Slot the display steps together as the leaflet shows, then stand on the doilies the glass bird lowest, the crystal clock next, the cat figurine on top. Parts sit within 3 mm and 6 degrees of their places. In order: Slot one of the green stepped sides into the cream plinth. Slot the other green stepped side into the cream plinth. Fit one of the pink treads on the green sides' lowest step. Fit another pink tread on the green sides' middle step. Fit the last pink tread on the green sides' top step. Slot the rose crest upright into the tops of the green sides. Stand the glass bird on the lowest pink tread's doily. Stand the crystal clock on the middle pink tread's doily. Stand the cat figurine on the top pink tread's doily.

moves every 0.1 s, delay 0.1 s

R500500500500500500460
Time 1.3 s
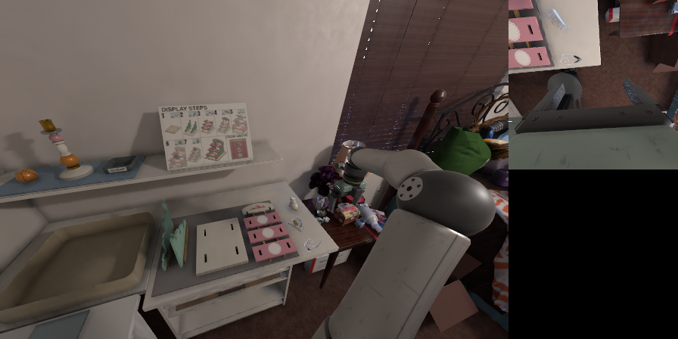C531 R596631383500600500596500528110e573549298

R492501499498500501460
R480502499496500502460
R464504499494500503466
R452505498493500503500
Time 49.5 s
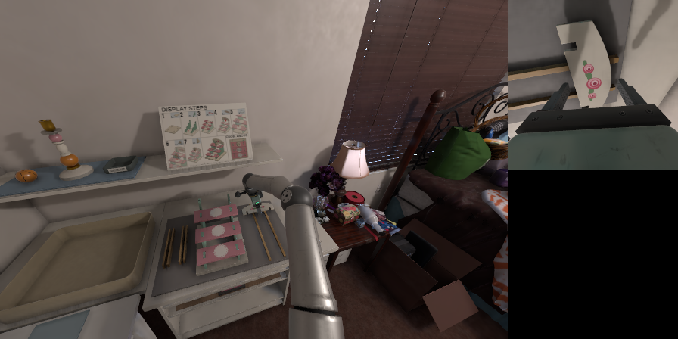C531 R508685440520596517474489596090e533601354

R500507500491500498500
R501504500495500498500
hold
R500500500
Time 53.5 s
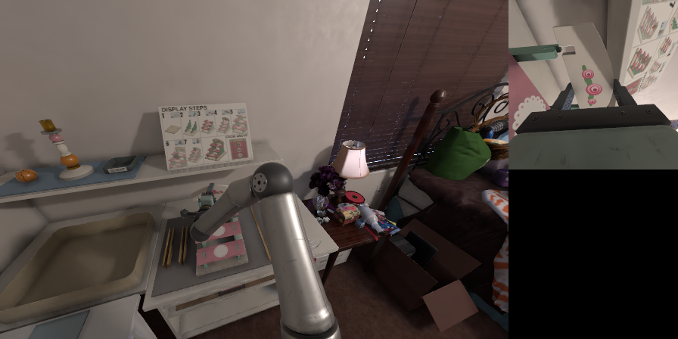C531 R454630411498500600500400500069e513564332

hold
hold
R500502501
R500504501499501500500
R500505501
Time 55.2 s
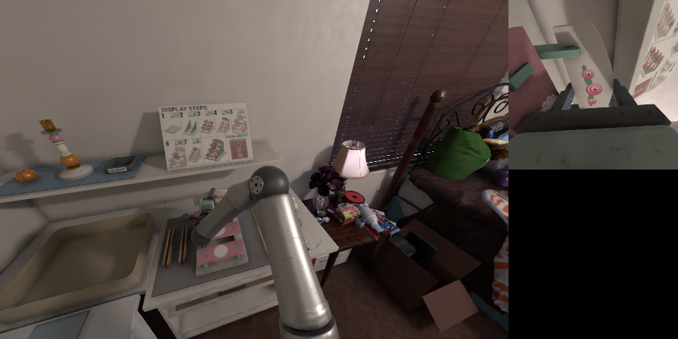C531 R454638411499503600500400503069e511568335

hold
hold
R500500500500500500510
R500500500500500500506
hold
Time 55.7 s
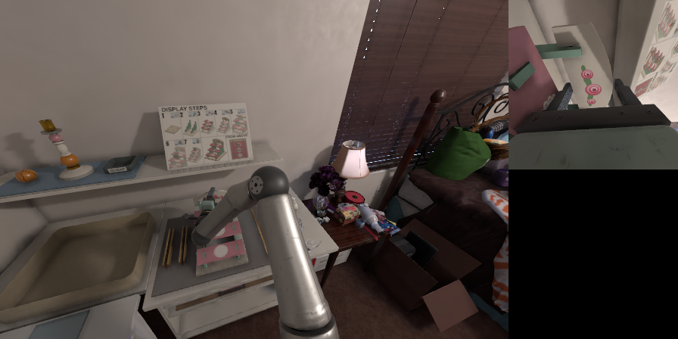C531 R454638411498503600499400503076e511568335

hold
hold
hold
R500499490
R501496481500500501500
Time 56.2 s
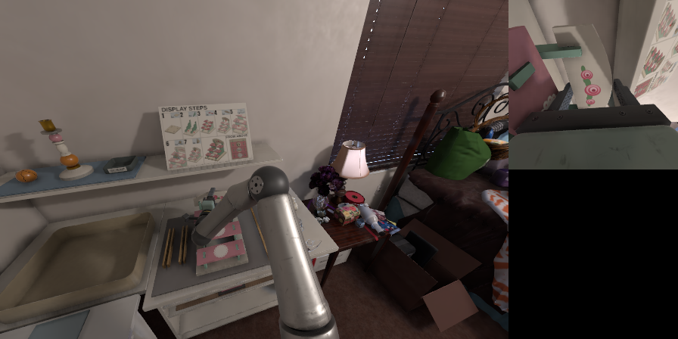C531 R454638410499503600499400503075e511567334

R501488480499501506500e506489492
R502480485499501512500
R504474489498502521500
R504471492498503527500
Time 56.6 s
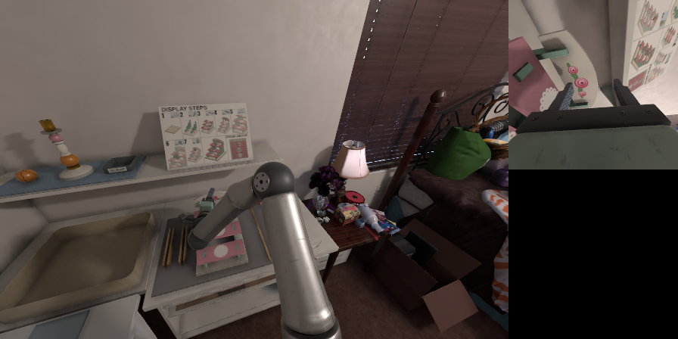C531 R455630403499505600518402505075e516561330

R503477497498504530500
R502486502498504531500e515499501
R502492505498504531500e515504506
R502494506498504530500e513505508
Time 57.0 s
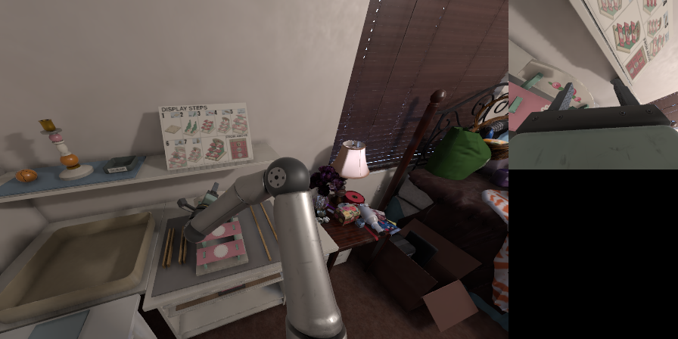C531 R456622403502508600561421505075e522559329

R500495506498504531500e512506508
R500496506498505531500e512508508
R500499509498505531500e511512511
R498503513498505530500e509515515
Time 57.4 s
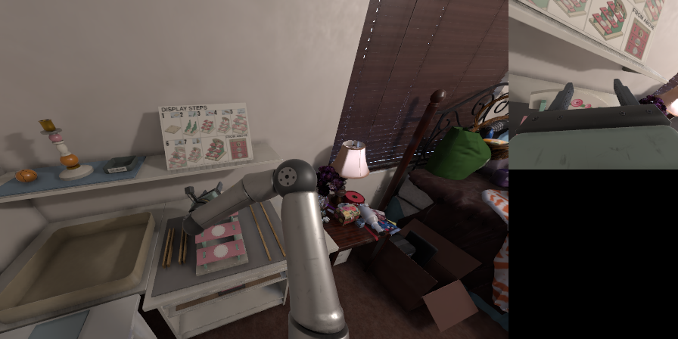C531 R456621406504513599591458502075e527563333

R497510518499505528500e506521519
R496515520499505525500
R496514520500503516500
R495510517500501507500
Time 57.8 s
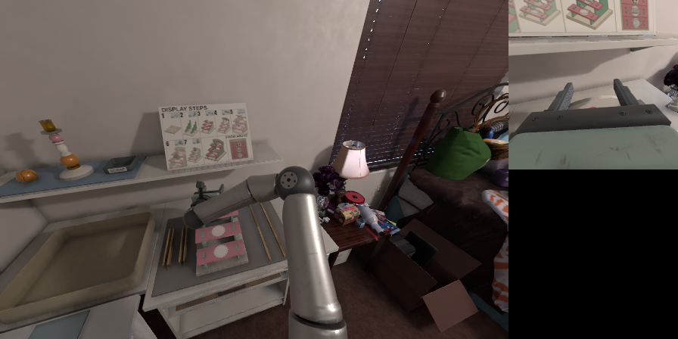C531 R455626414506516598600493495075e529573341

R497505509500500502500
hold
hold
hold
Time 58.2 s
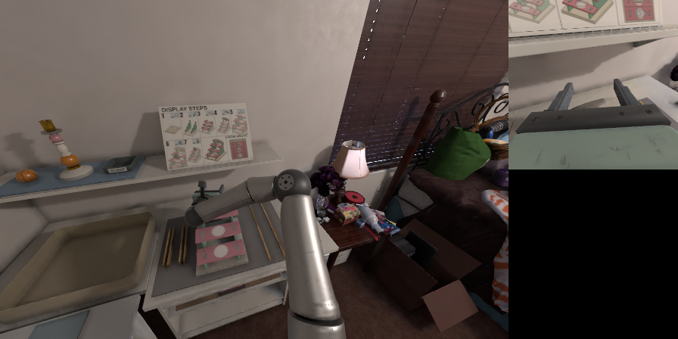C531 R454627417506516598600494495075e528574342

hold
R500500500500500500535
R500501501
R500503501
R499505500
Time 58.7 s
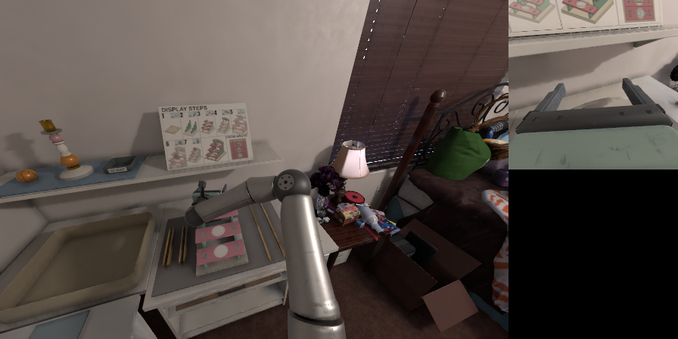C531 R454628417506516598600494495110e528575342

R499505499
R500505500
R501506500
R500506500
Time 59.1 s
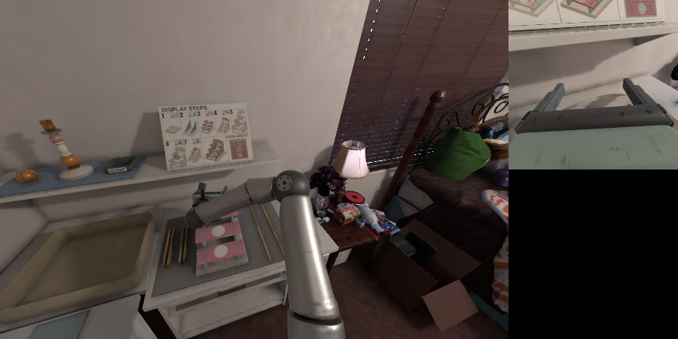C531 R454630417506516598600495495110e527576343

R500506500
R500506500
R500506500
R500506500
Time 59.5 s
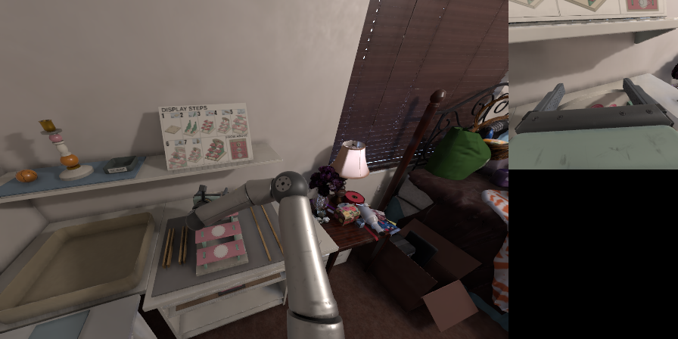C531 R454632417506516599600495495110e527577344

R500508500
R500510500
hold
R500511501
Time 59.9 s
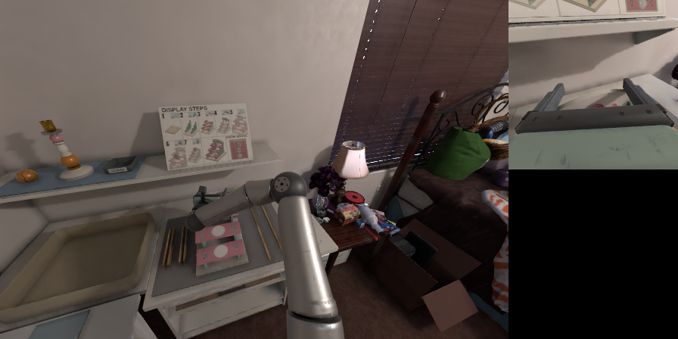C531 R453632417506515599600495495110e526578344

hold
R499501501500500500500
R500501501499500500500
hold
hold
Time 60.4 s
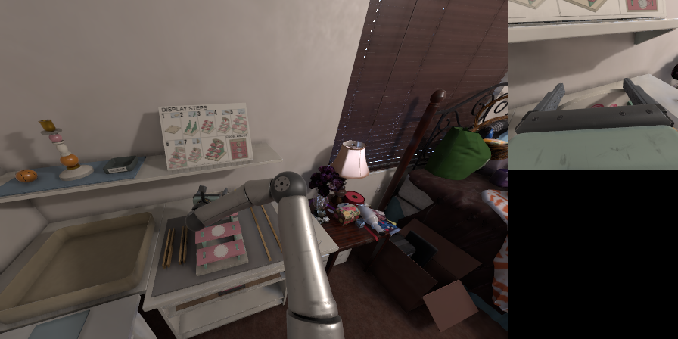C531 R454632417506515599600495495110e526577344

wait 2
R500501500499499500500
R501496498
R502491497
R501492498
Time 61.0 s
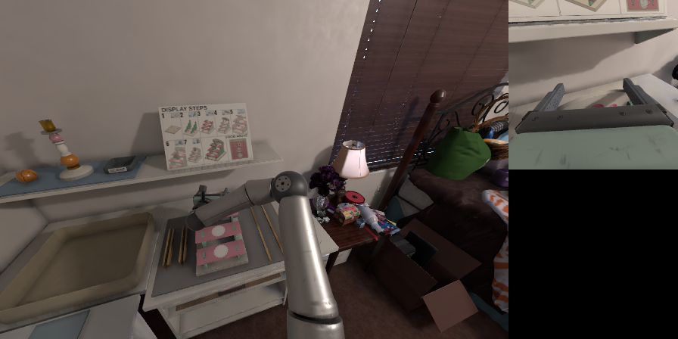C531 R454631416505516599600494496110e527575342

hold
hold
hold
R506495493500500500460
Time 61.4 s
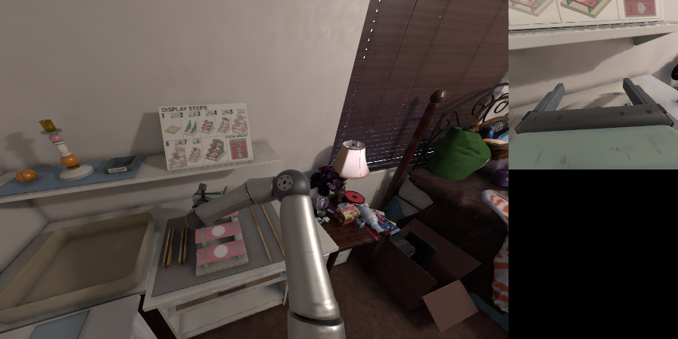C531 R454630416505516599600495496110e527575342

R514489487499500499460
R527482487498500496475
R538480491496499493500e533470475
R546488490491496488500e539467468
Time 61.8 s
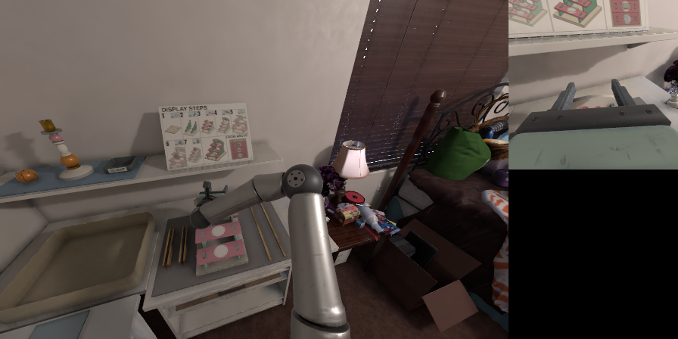C531 R465623411506519598599489497068e537565334

R549501487486493482500e538466461
R548511485483490479500
R546517485482489478500
R545518485482489478500
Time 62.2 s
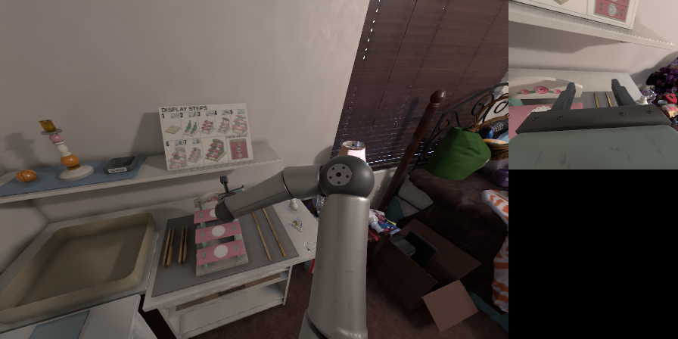C531 R486627405501541591591461516068e551551316

R545518484481490477500
R546518484481490477500
R546517484481489478500e498484468
R547517484481489477500e498488475
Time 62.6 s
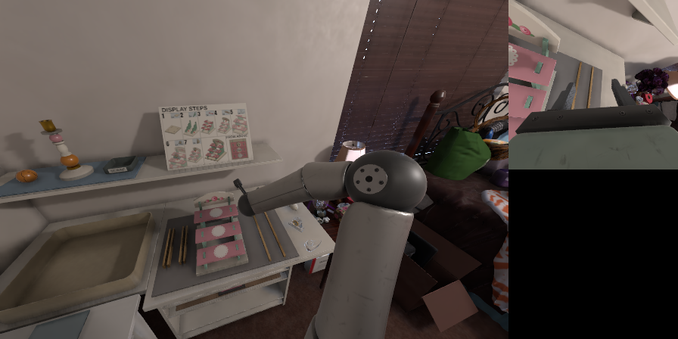C531 R507634397506564577569442543068e552542300

R548517484481489477500e499493483
R548518484481488478500e506498490
R550520484481486480500e515503496
R550524484480483483500e526508501
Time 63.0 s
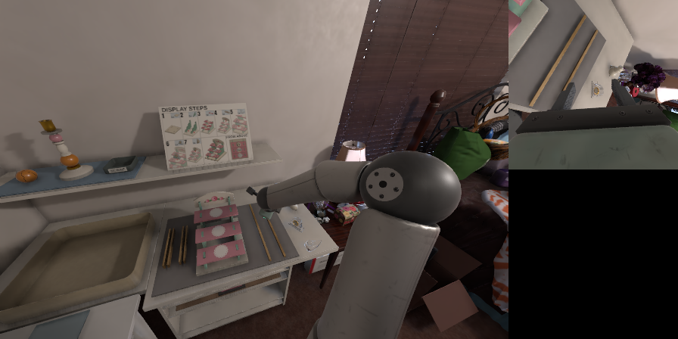C531 R528642390517580558538440571068e555540294

R548527485479482488500e537514505
R546530486478481493500e549523507
R545533487478479497500e557532509
R543535488478478501500e560540509
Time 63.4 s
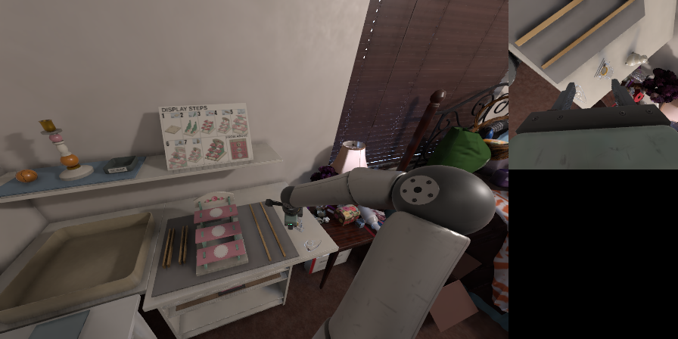C531 R549656384513593534508465593068e575550297

R542535489478479504500e557546509
R539533489479480504500e547547510
R534529490482482504500e535541510
R522523493488488502500e520529509
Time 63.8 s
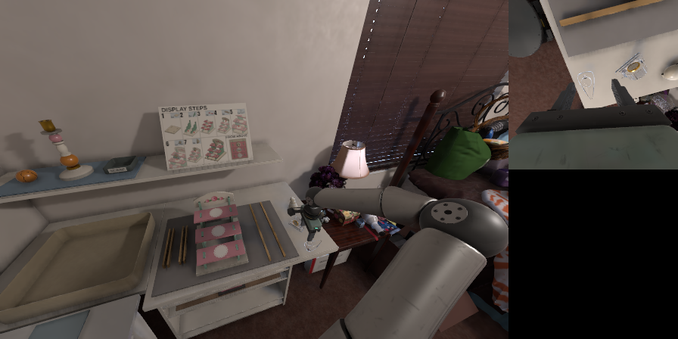C531 R565670379501600506480495598068e596570301

R512518496494494500500
R504510499498497500500
hold
hold
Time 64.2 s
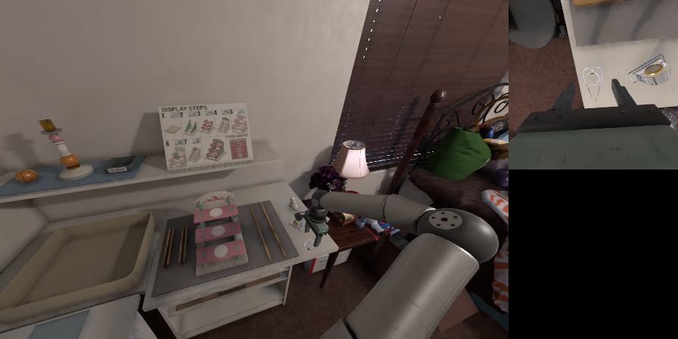C531 R569675378499600500474500597068e599575303

hold
hold
R499510499500500499480
R499520499
R499522499
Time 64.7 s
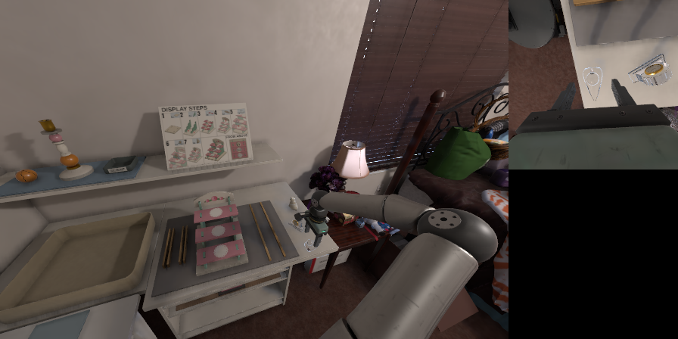C531 R569678378500600500474500597047e599576305

R500518499
R500511500
hold
hold
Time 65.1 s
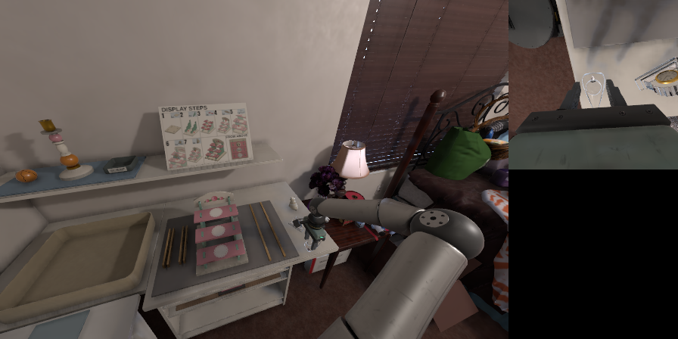C531 R568684377500600500474500597048e599578307

hold
R500500500500501500474
hold
hold
hold
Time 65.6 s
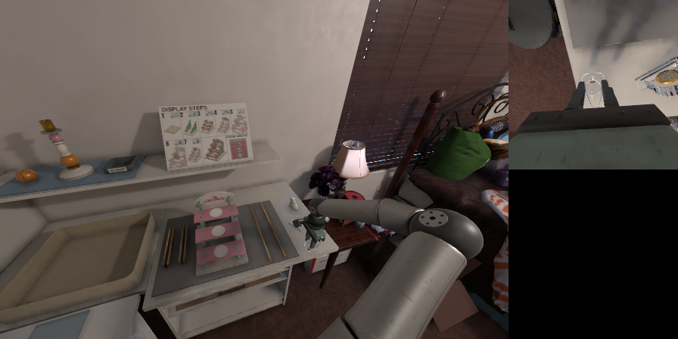C531 R568684377500600500475500597026e599578307

hold
hold
R499489500
R495477499e498489492
R480471496
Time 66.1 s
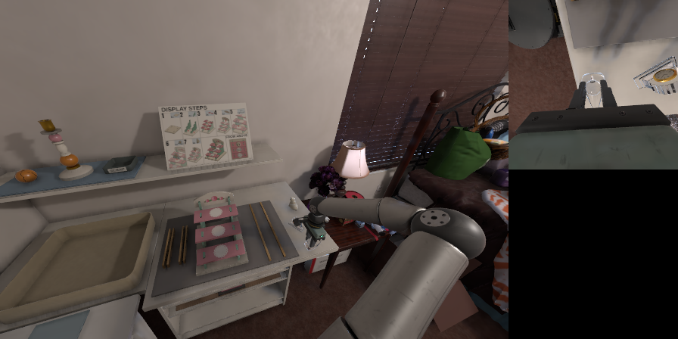C531 R568679377500600500475500597026e599576305

R465472493
R455473492
R452476491e479482504
R449481491e480486508
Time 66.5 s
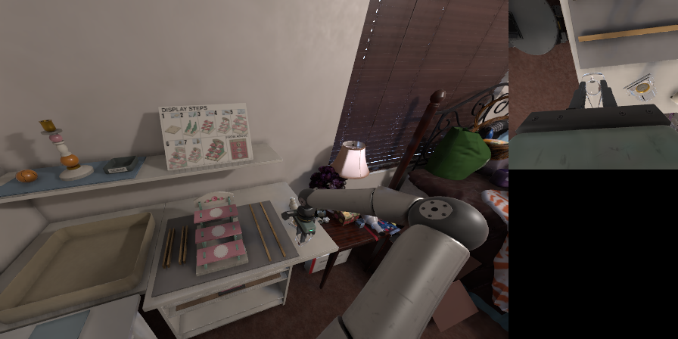C531 R550668374501600500475500597026e590566305

R446485492e477488512
R445489492e475489515
R445492491e474491516
R445492492e472493518
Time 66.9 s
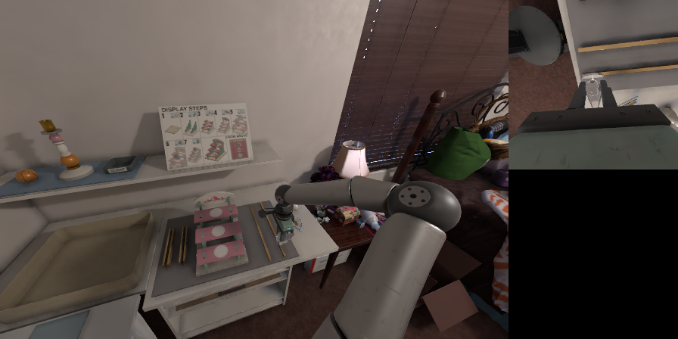C531 R525663370501600500475500597026e579561312

R444492492e471495518
R444492492e470496518
R446493492e468497518
R446493492e467498518
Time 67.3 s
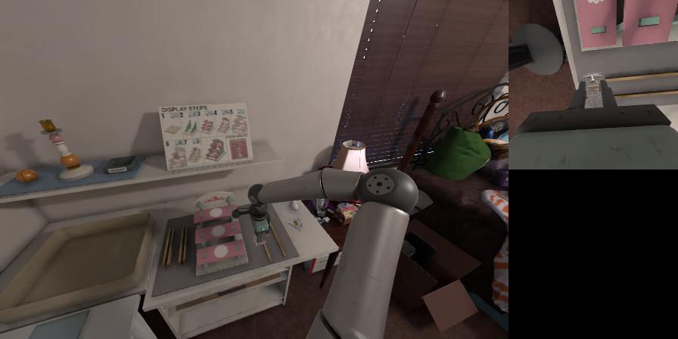C531 R501659367501600500475500597026e566559320

R445493491e466500518
R445496492500499500500e464503519
R446500492e463506519
R450507493e464509519
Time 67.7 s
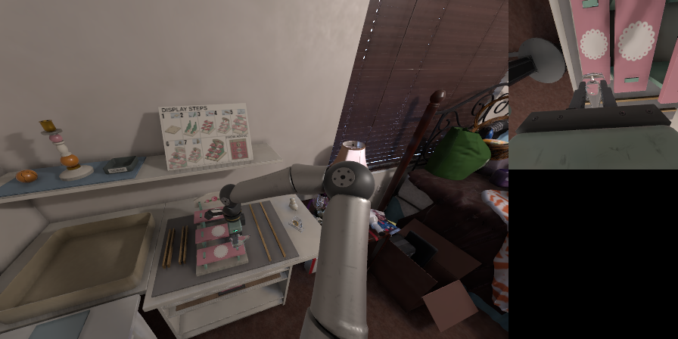C531 R477658363501600500475500597026e550561328

R459513494e468511518
R475517497e480511514
R490516499
R498510500
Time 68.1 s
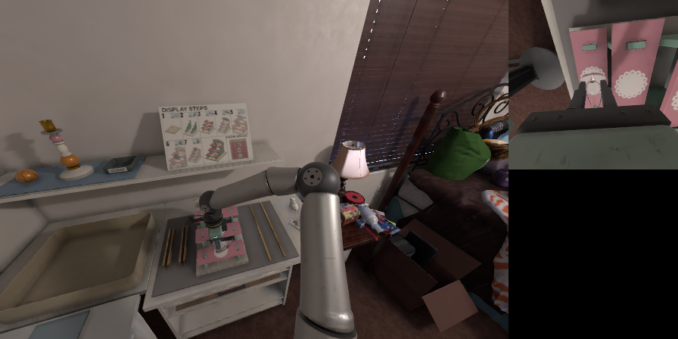C531 R465664362501600500475500597026e540565334

hold
hold
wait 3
R501501499
R501503499500499500500
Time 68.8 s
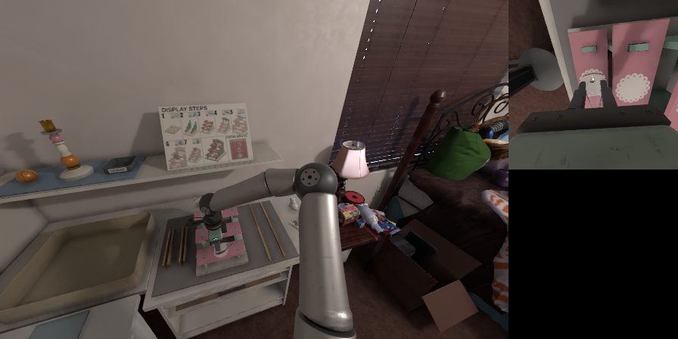C531 R464665362501600500475500597026e540565335

R501504499
R500504499
R500503500
R500502500
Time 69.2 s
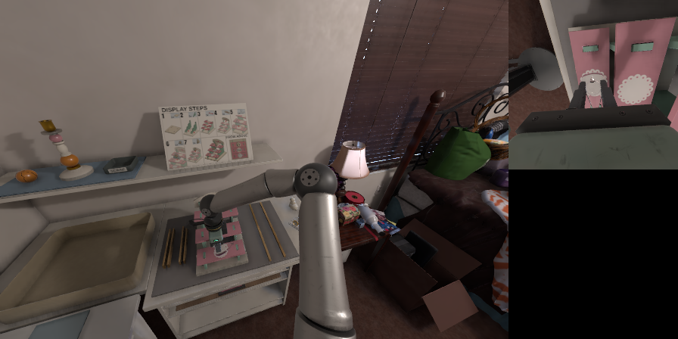C531 R465667361501600500474500596026e540566335

hold
R500500500
hold
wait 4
R500500500500500500514
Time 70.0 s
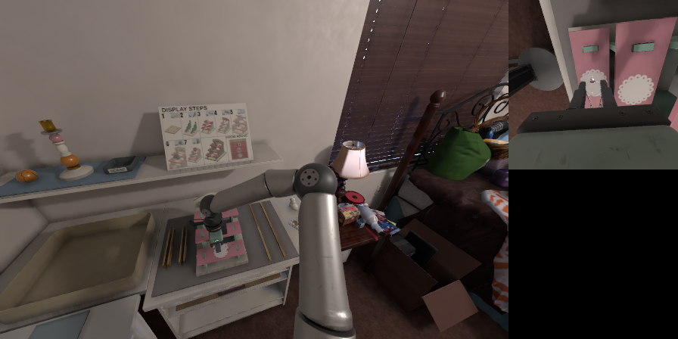C531 R465667361501600500474500596026e540566335

hold
hold
hold
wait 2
R500489501
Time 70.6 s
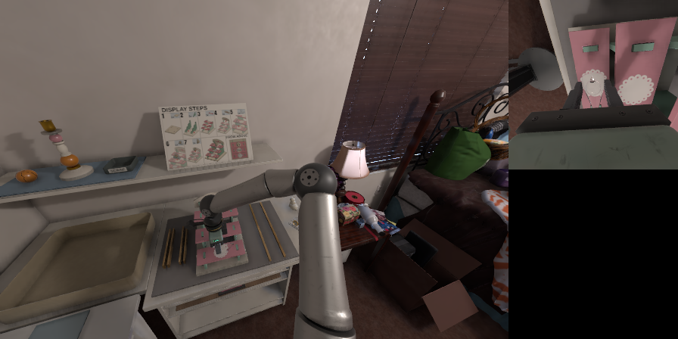C531 R465667361501600500474500596040e540566335

R503478502500502500503
R518475508500510500500
R533479515500519500500
R544487521500523500500e526489483
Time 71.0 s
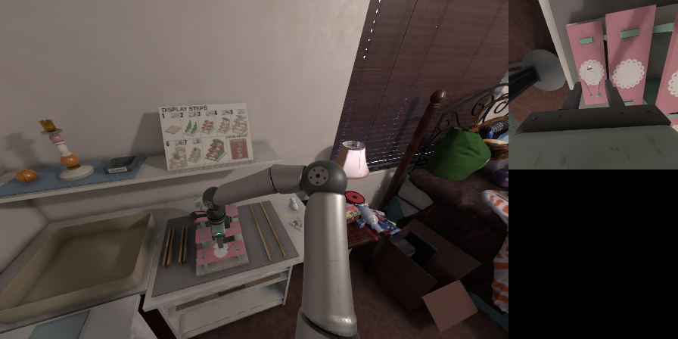C531 R472657365501600500489500599043e545560328

R548495524500523500500
R550500526500521500500
R550502526500519500500
R551503526500519500500e522502493
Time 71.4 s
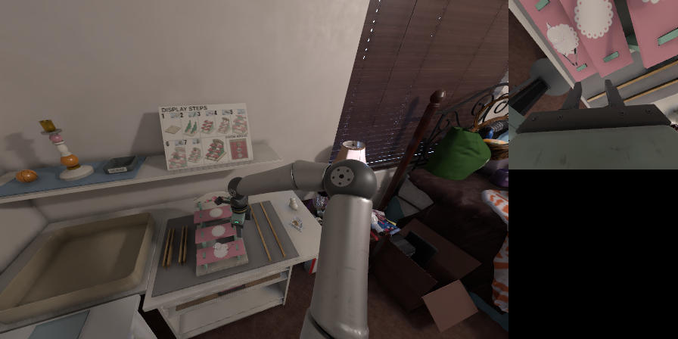C531 R494656376500600500521500598043e556558323

R550503526500519500500e522504495
R550504526500519500500e519505496
R550504526500519500500e517505497
R550504525500518500500e516507499
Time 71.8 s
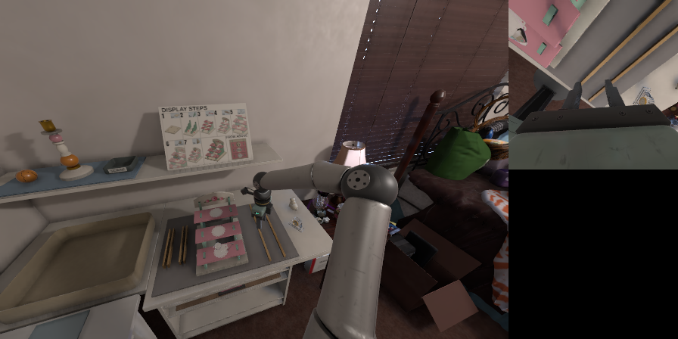C531 R516658387500600500549500587043e565560321

R550505526500517500500e515509501
R550507526500515499500e515512503
R549511525500512499500e516516506
R548515525501508500500e517520508
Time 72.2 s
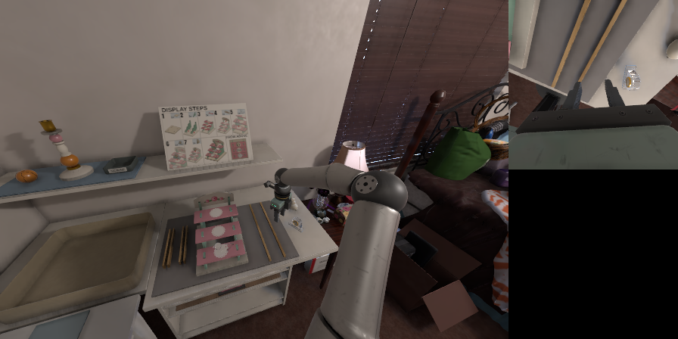C531 R538661398500600499567500574043e572566323

R547518525501505500500e516523510
R543518523e514523511
R538518520500501499500e512522511
R526517514
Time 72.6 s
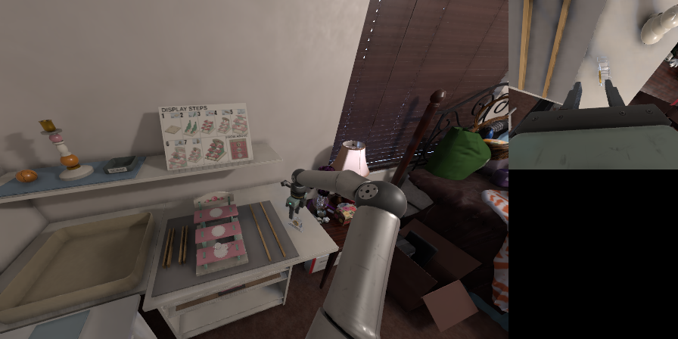C531 R558669408500600500571500571043e578576327

R513515507
R504508503501500500500
R501502501
hold
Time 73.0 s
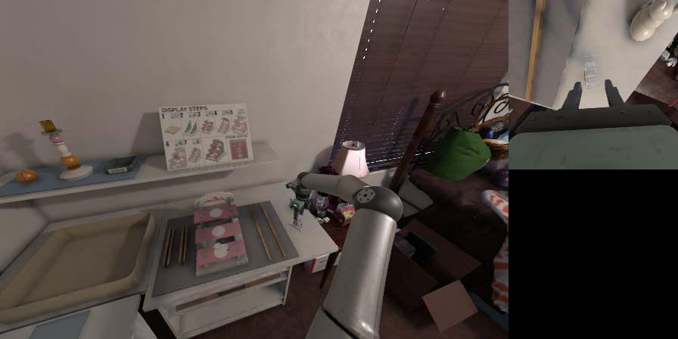C531 R561673410500600500571500570043e580579329

hold
hold
R498508499
R497516498500499500500
R497521498
